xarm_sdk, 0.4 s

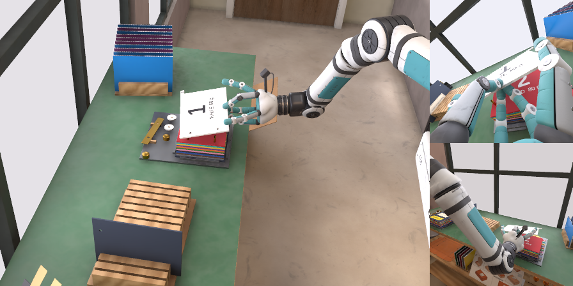R 632 -446 148, 97 20 -12, -9 -15 -98, 2, tips 0 -8 145, 89 -29 145, 6 7 146, -6 7 146, -89 -29 145. Base. Camera 462 919 1076, 11 -78 -61, -98 -19 6
arm.set_servo_cartesian([631.8, -445.7, 147.8, -96.9, -7.3, -77.6])
arm.set_gripper_position(8)
arm.move_thumb(0.0, -7.7, 145.4)
arm.move_index(89.0, -28.8, 144.8)
arm.move_middle(5.7, 7.5, 145.9)
arm.move_ring(-5.9, 7.1, 146.1)
arm.move_little(-89.2, -29.0, 145.3)
base.move(0.0, 0.0, 0.0)

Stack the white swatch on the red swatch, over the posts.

arm.set_servo_cartesian([627.1, -469.2, 127.0, -90.1, -4.3, -84.7])
arm.set_gripper_position(49)
arm.move_thumb(0.0, 13.5, 129.8)
arm.move_index(89.7, -29.1, 145.0)
arm.move_middle(-6.7, -8.9, 131.8)
arm.move_ring(6.2, -11.4, 130.4)
arm.move_little(-89.5, -29.2, 145.1)
base.move(0.3, -0.2, 0.0)
